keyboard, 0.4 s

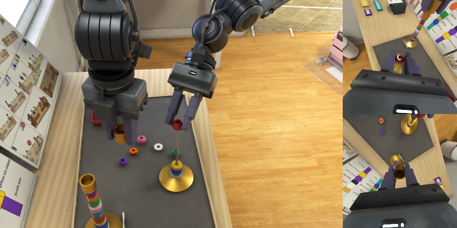R -90 453 398, 0 100 0, 95 0 -31, 29. L 16 514 485, -34 62 -71, -90 0 44, 28. Base. Camera 738, 0 71 70, 100 0 0

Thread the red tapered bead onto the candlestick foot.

R> x29 L> f28 x9
